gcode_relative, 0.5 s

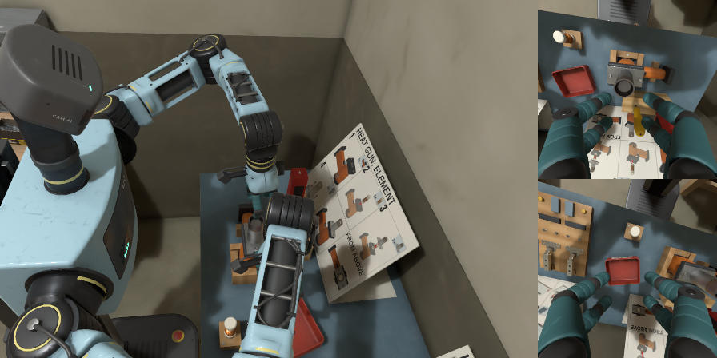R 406 -113 261, 0 0 -100, -27 96 0, 44, tips 19 -30 131, 19 30 131, -19 30 131, -19 -30 131. L 400 86 266, 9 1 -100, -13 99 0, 39, tips 19 28 131, 19 -28 131, -19 -28 131, -19 28 131. Base. Camera 291 -455 946, 14 66 -73, 99 -12 9

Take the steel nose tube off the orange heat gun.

T1 G91 G1 X0.0 Y0.0 Z0.0 A0.0 B0.0 C0.0 S44.5
T2 G91 G1 X-3.7 Y-3.9 Z-18.0 A0.1 B-0.2 C-2.8 S40.0
